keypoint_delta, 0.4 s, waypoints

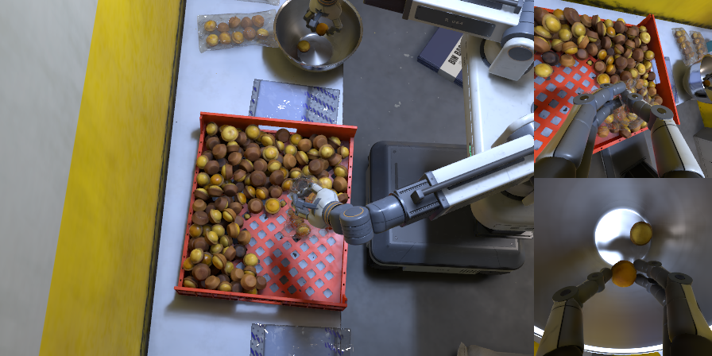R 177 1584 1033, 0 100 0, -88 0 48, 29, tips 0 -24 146, 12 22 147, -12 23 146. L 94 1450 463, -43 75 50, 33 -38 86, 0, tips 0 3 146, 12 -4 148, -12 -4 148. Camera 1664, 1 94 33, 100 -1 0

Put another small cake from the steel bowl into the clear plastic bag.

R493380482498497488501500475t500500500i500499500m500499500 L500500500500500499500500499t500490495i500510495m500510495
